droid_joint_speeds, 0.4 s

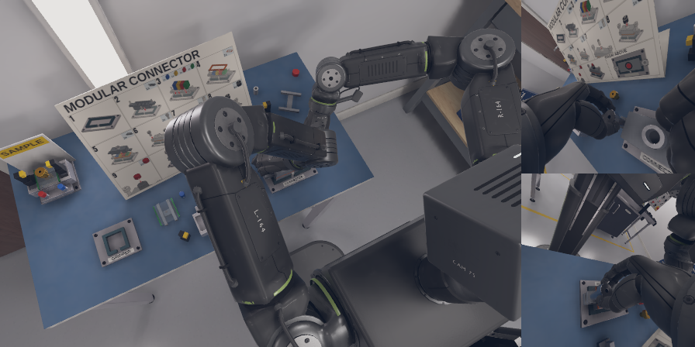R joints 97 34 -110 100 132 -69 -91, 403 -72 942, 0 1 -100, -79 62 1, 19, tips 13 23 104, 20 54 105, 5 56 105, -8 34 54, -18 33 49. L joints 119 3 -129 120 86 -81 161, 406 60 942, 0 0 -100, -61 -79 0, 17, tips 13 -24 104, 20 -54 105, 5 -55 105, -8 -34 54, -18 -33 48. Torso joints 724. Base. Camera 151 245 1711, 30 -19 -94, -44 -90 4

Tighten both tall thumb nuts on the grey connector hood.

[0.28, 0.39, -0.35, 0.60, -0.40, 1.16, 1.58, 0.97, 0.002, 0.015, -0.005, -0.002, -0.012, -0.004, -0.001, -0.009, -0.003, 0.000, 0.000, -0.006, -0.001, 0.000, -0.004, 0.16, 0.31, -0.24, 0.53, -1.15, 0.54, -0.84, 0.98, 0.000, -0.005, -0.002, 0.000, 0.003, 0.000, -0.001, 0.004, -0.001, 0.000, 0.000, -0.006, -0.001, 0.000, -0.005, 0.001, 0.000, 0.000, 0.000]
